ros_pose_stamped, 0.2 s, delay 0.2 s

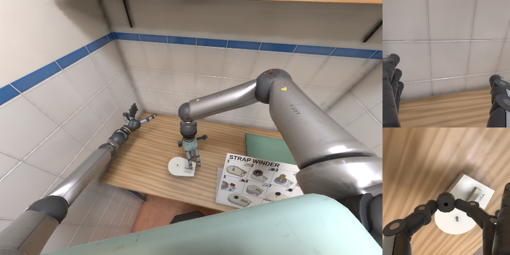R 480 -68 111, 0 -2 -100, -98 -18 0, 22, tips 0 -21 145, 23 88 141, 0 19 146, -23 82 144. L 764 173 204, 82 -58 3, -58 -82 -6, 126, tips 0 76 145, 23 -74 147, 0 -74 147, -23 -74 147. Camera 132 -12 766, 62 -12 -77, -18 -98 0
right_pose: {position: {x: 0.4799, y: -0.0680, z: 0.1114}, orientation: {x: 0.768, y: -0.640, z: 0.006, w: 0.005}}
right_gripper: {position: 0.0225}
right_thumb: {thumb_x: 0.0000, thumb_y: -0.0212, thumb_z: 0.1447}
right_index: {index_x: 0.0230, index_y: 0.0878, index_z: 0.1409}
right_middle: {middle_x: 0.0000, middle_y: 0.0190, middle_z: 0.1462}
right_ring: {ring_x: -0.0230, ring_y: 0.0823, ring_z: 0.1435}
left_pose: {position: {x: 0.7637, y: 0.1728, z: 0.2042}, orientation: {x: 0.658, y: -0.230, z: 0.689, w: 0.198}}
left_gripper: {position: 0.1261}
left_thumb: {thumb_x: 0.0000, thumb_y: 0.0757, thumb_z: 0.1449}
left_index: {index_x: 0.0230, index_y: -0.0740, index_z: 0.1466}
left_middle: {middle_x: 0.0000, middle_y: -0.0740, middle_z: 0.1466}
left_ring: {ring_x: -0.0230, ring_y: -0.0740, ring_z: 0.1466}

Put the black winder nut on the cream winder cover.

right_pose: {position: {x: 0.4512, y: 0.0035, z: 0.1076}, orientation: {x: 0.829, y: -0.559, z: 0.006, w: 0.005}}
right_gripper: {position: 0.0077}
right_thumb: {thumb_x: 0.0000, thumb_y: -0.0111, thumb_z: 0.1416}
right_index: {index_x: 0.0230, index_y: 0.0891, index_z: 0.1403}
right_middle: {middle_x: 0.0000, middle_y: 0.0039, middle_z: 0.1409}
right_ring: {ring_x: -0.0230, ring_y: 0.0819, ring_z: 0.1437}
left_pose: {position: {x: 0.7636, y: 0.1731, z: 0.2040}, orientation: {x: 0.658, y: -0.231, z: 0.689, w: 0.198}}
left_thumb: {thumb_x: 0.0000, thumb_y: 0.0758, thumb_z: 0.1449}
left_index: {index_x: 0.0230, index_y: -0.0741, index_z: 0.1465}
left_middle: {middle_x: 0.0000, middle_y: -0.0741, middle_z: 0.1465}
left_ring: {ring_x: -0.0230, ring_y: -0.0741, ring_z: 0.1465}
